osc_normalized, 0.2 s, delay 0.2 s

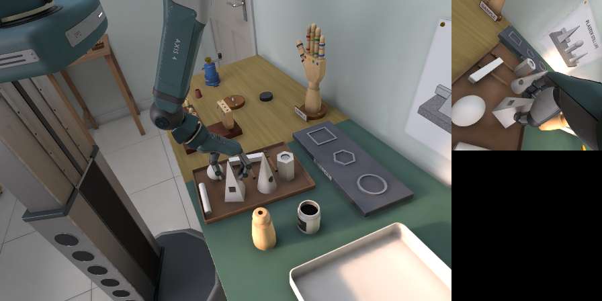R 380 -57 80, -1 -14 -99, 100 -1 0, 34, tips 15 22 124, 21 71 125, 4 71 125. Camera 434 -569 602, -8 76 -65, 98 -4 -17

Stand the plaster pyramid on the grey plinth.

[-0.001, -0.001, 0.005, 0.050, 0.001, -0.076, 0.30, 0.000, 0.000, 0.000, 0.000, 0.000, 0.000, 0.000, 0.000, 0.000]
